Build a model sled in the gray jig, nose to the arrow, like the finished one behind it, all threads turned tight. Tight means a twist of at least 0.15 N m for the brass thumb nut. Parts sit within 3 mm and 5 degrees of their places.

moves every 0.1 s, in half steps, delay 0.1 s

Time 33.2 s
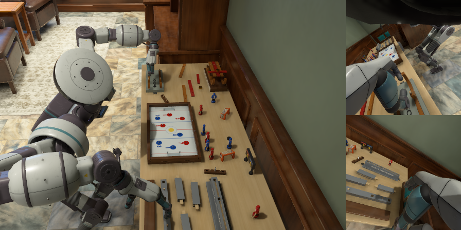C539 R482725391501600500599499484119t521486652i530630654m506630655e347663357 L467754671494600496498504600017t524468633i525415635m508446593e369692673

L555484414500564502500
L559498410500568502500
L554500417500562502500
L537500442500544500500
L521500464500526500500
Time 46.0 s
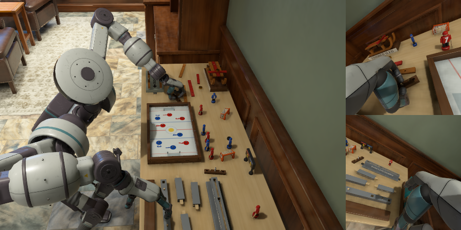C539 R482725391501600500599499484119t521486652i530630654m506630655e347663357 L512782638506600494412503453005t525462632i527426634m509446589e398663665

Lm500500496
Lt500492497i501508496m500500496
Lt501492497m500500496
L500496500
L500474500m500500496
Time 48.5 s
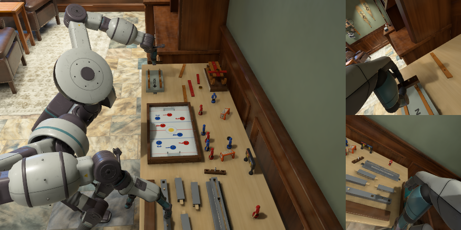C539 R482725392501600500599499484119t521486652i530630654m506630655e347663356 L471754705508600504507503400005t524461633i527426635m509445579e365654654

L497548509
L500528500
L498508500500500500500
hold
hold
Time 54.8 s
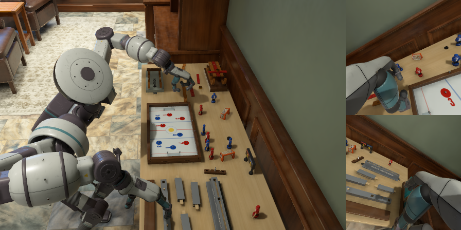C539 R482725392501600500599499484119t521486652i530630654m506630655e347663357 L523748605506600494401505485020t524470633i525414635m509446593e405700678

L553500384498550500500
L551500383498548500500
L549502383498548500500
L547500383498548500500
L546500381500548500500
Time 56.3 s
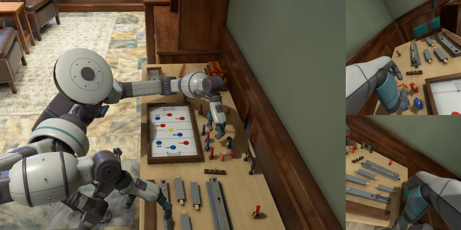C539 R482725391500600500599499484119t521486652i530630654m506630655e347662357 L557748511494600494464503593020t524470633i525414635m509446593e497749625

L538500379500548500500
L535512387500544498500
L530532406500536498500
L520556432500528498500e517508428
L513568464500514498500
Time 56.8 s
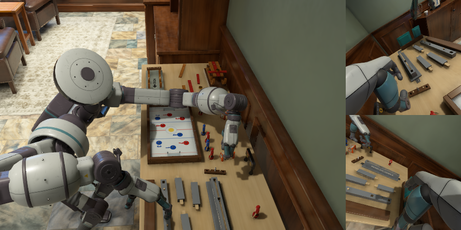C539 R482725391501600500599499484119t521486652i530630654m506630655e347662357 L566753481491600498504503600020t524470633i525414635m509446593e513748590

L504560489500504498500
L500534502
L500508502
L500498500
hold
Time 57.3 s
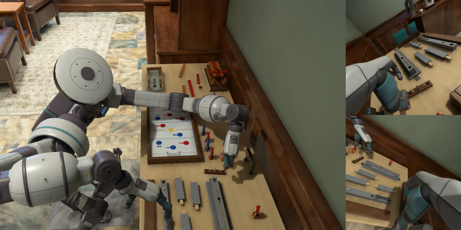C539 R482725392501600500599499484119t521486652i530630654m506630655e347662357 L567763479492600498508503600020t524470633i525414635m509446593e513752586

L500510500
L500530500
L500538500
L500524500
L500506500
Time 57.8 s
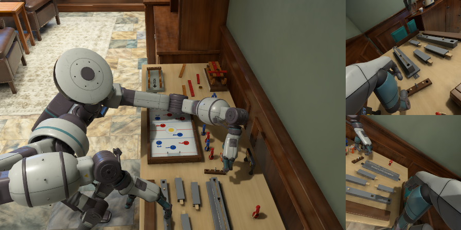C539 R482725391501600500599499484119t521486652i530630654m506630655e347662356 L567769478492600498508503600020t524470633i525414635m509446593e512755586

hold
hold
L500502500
R500494500e501506494
R500488500e500508490 L500502500e496492503
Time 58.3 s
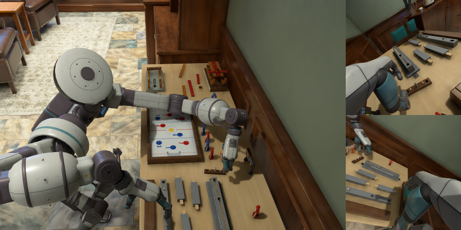C539 R482724392501600500599499484119t521486652i530630654m506630655e347663356 L567769478492600498508503600020t524470633i525414635m509446593e511755586

R498482500e502500488 Le494486501
R498476500e502492490 L500502500e492484499
R500470500e502488490 Le490482500
R500468500e504484489 Le488482500
R500464500e502478490 Le486478498
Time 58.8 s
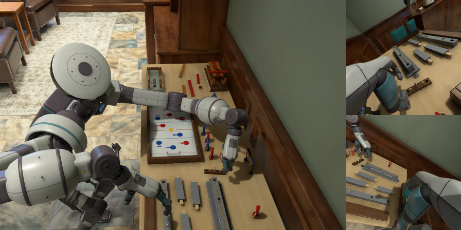C539 R482718392501600500599499484119t521486652i530630654m506630655e347662354 L567769478492600498508503600020t524470633i525414635m509446593e510752586

R500462500e502476490 L500502500e486476498
R500460500e504476489 Le486476500
R502458500e503476491 Le488474500
R502460500e503476491 Le488476500
R500462500e503476491 Le488478498
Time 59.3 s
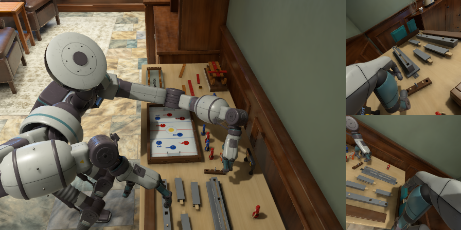C539 R482706391501600500599499484119t521486652i530630654m506630655e349654351 L567769478492600498508503600020t524470633i525414635m509446593e506744586

R500462500e503476491 L500500500e488476498
R500466500e503476491 Le490474498
R500470500e505480493 L498500500e490478498
R502474500e505486493 Le492482499
R502480500e503492493 L500500500e496486499
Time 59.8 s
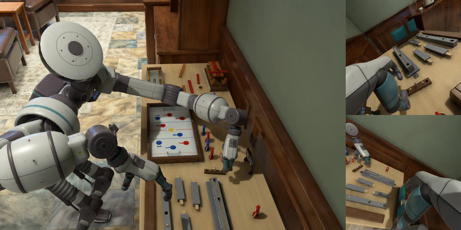C539 R482697391501600500599499484119t521486652i530630654m506630655e350649349 L567769478492600498508503600020t524470633i525414635m509446593e503739585

R500486500e503498495 Le498490498
R500492500e503502495 L500496500
Re503506495
L500498500
hold
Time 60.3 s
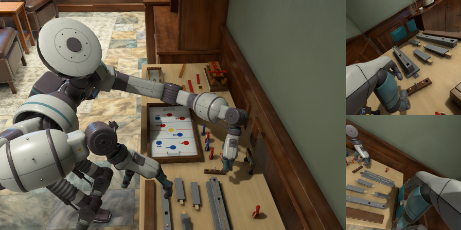C539 R482695391501600500599499484119t521486652i530630654m506630655e351649347 L567769478492600498508503600020t524470633i525414635m509446593e502736585

hold
L490516502t500499500i500501500
L480532501
L476544502t500496499i500504499m500500498
L480544503t500499500i500501500m500499500
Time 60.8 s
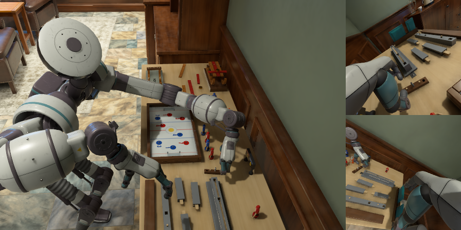C539 R482695391501600500599499484119t521486652i530630654m506630655e351649347 L564775479492600498508503600018t524469633i525415635m509446593e500740587

L486542502500502502500t500497499i500503499m500500498
L494534501t500501500i500499500m500500501
L500518498
L500506500
hold
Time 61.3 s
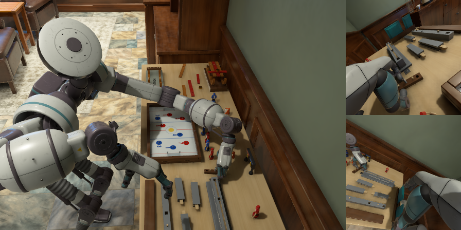C539 R482695391501600500599499484119t521486652i530630654m506630655e351649347 L562782479492600498509502600017t524468633i526415635m509446593e498744587

Lt500499500i500501500
Lt500495500i500504500
hold
Li500504500
Li500504500
Lt500499500i500504500
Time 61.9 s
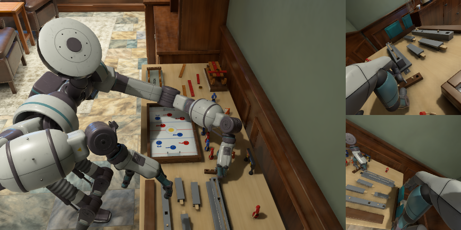C539 R482695391501600500599499484119t521486652i530630654m506630655e351649347 L562782479492600498509502600011t524464633i526420635m509446593e498744587

Lt500499500i500504500
Lt500498500i500504500
Lt500497500i500504500
Lt500501500i500500501
Lt500498499i500502499m500500499
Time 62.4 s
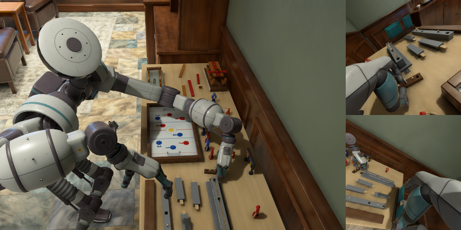C539 R482695391501600500599499484119t521486652i530630654m506630655e351649347 L562782479492600498509502600007t524462633i526424635m509446593e498744587

Lt501494497i501506497m500501496
Lt502491496i502509495
Lm500500496
Lt501490497i502509496m500500496
Lm500500496
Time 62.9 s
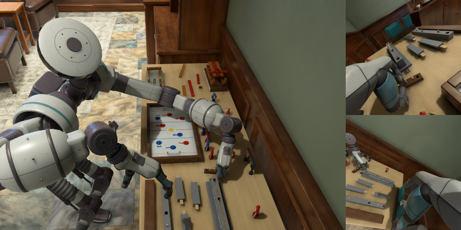C539 R482695391501600500599499484119t521486652i530630654m506630655e351649347 L562782479492600498509502600005t525461632i527426634m509446588e498744587

Lm500500496
L500494500m500500496
L500472500
L500444500m500500496
L500416500e517462505
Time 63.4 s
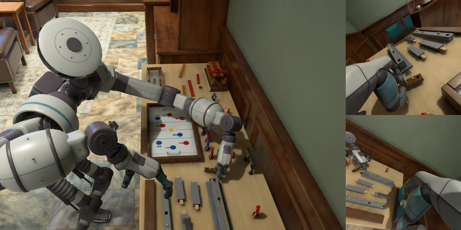C539 R482695391501600500599499484119t521486652i530630654m506630655e351649347 L562776479492600498509503600004t524460633i527425635m509446582e499741588

L500400502500498500500e518454509
L500394516500492500500m500498498e513454520
L497402535500484500500e504462540
L495426570498468500500e484478579
L492456603498454502500e463490613
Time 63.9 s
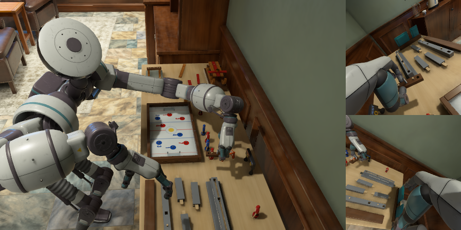C539 R482695391501600500599499484119t521486652i530630654m506630655e351649347 L562752484493600497499503600005t524460633i527425635m509444579e502732593

L493480623498446502500
L491496627500444500500
L489502625500442500500
L489500625500442500500
L489500625500444500500
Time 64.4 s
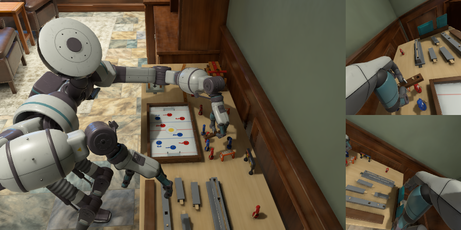C539 R482695391501600500599499484119t521486652i530630654m506630655e350649347 L559748521495600493445503583005t524460633i527425635m509444579e482730632

L489500625500444500500e420472599
L485502626500442502500
L481500624500442502500
R500500500 L474500621500442500500
L470500620502442500500
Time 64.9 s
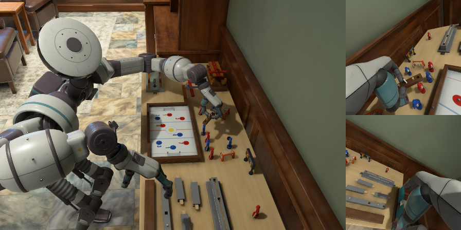C539 R482695392501600500599499484119t521486652i530630654m506630655e350649347 L556748551499600491412503547005t524460633i527425635m509444579e464724653

L462500619502442500500
L458500618502442500500e413434562
L451500615502444502500
L447500614500444502500
L442502610500444502500
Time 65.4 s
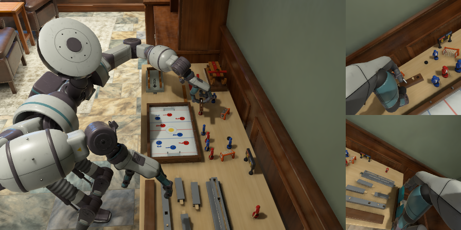C539 R482695392501600500599499484119t521486652i530630654m506630655e351649347 L544748584504600492400504494005t524460633i527425635m509444579e440708671

L438500609502446502500
L433500606502446502500
L429500602502448500500
L425500601502448502500
L420500599500448502500e423416502
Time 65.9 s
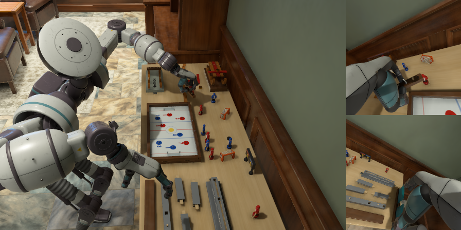C539 R482695392501600500599499484119t521486652i530630654m506630655e351649347 L527748613508600495416504447005t524460633i527425635m509444579e416683679

L420500596500450502500e425424498
L417500592500450502500
L413502592500450502500
L413502592502450502500
L413500592503450504500t502492497
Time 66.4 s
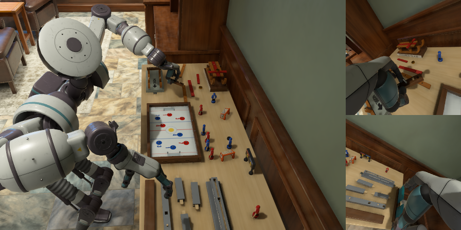C539 R482695391501600500599499484119t521486652i530630654m506630655e351649347 L502748641510599499454504412005t524460633i527425635m509444579e391657676

L415502590501450504500e441454483
L415502590500452502500e440460481
L415502592500452502500e446460478
L417506590500452502500e454468481
L422514583500454502500e465480485
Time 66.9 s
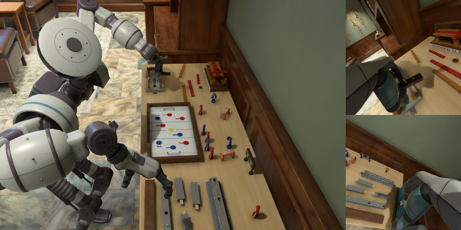C539 R482695392501600500599499484119t521486652i530630654m506630655e351649347 L481749664509600503493504400005t525460633i527425635m509444579e378646671

L439536564501464504500
L462556542501476504500
L483562521
L495554507
L498530500
